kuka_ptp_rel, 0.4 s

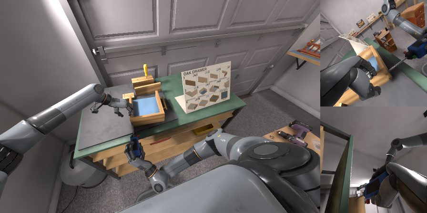R joints 29 29 -102 83 -95 -85 75, 379 33 48, 100 -6 3, 3 82 58, 35, tips 3 23 121, 26 69 124, 6 79 124, -15 71 121. L joints 59 43 -61 82 107 -62 -56, 577 44 98, -4 -8 -100, 7 99 -8, 31, tips 17 -23 123, 26 -70 124, 6 -70 124, -15 -70 121. Torso joints 721. Base. Camera 115 -26 634, 63 -22 -75, -33 -94 0

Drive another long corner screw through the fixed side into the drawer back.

R: PTP_REL {A1 0.09, A2 0.02, A3 0.07, A4 -0.14, A5 0.06, A6 0.10, A7 0.19}
R: GRIP(20.1)
L: PTP_REL {A1 0.02, A2 -0.07, A3 0.01, A4 -0.14, A5 0.03, A6 -0.04, A7 -0.07}
L: GRIP(33.3)
L: SET_index({index_x 0.0, index_y 1.0, index_z 1.2})
